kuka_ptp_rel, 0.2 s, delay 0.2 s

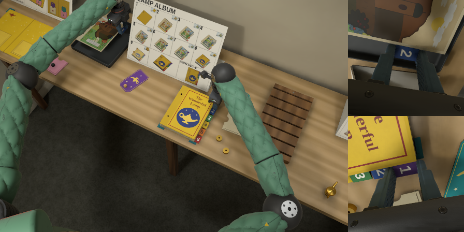R joints 86 35 -80 87 -94 97 -39, 881 -152 33, 0 1 -100, 100 1 0, 31. L joints 88 36 -76 56 -99 99 106, 1018 411 66, 0 -1 -100, 100 -5 0, 31. Torso joints 459. Base. Camera 229 -347 1193, 39 25 -89, 49 -87 -3

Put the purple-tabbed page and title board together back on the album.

R: PTP_REL {A1 -0.05, A2 -0.16, A3 -0.03, A4 -0.08, A5 -0.06, A6 -0.06, A7 0.08}
R: GRIP(0.0)
L: GRIP(0.0)
